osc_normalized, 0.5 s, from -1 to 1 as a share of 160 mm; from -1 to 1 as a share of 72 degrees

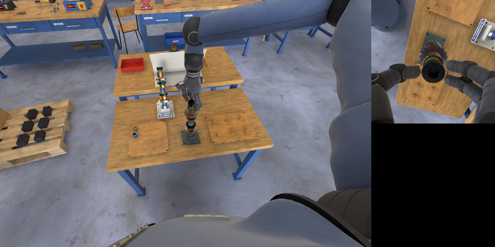R 709 -159 328, 0 1 -100, 97 23 0, 43, tips 0 -33 158, 15 32 160, -15 32 160. Base. Head -11 52. Camera 132 -20 929, 60 -11 -79, -18 -98 0

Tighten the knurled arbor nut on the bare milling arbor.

[0.002, -0.007, -0.001, 0.001, -0.006, 0.709, 0.44, 0.000, 0.000, 0.000, 0.000, 0.000, 0.000, 0.000, 0.000, 0.000, 0.000, 0.000, 0.000, 0.000, 0.000]
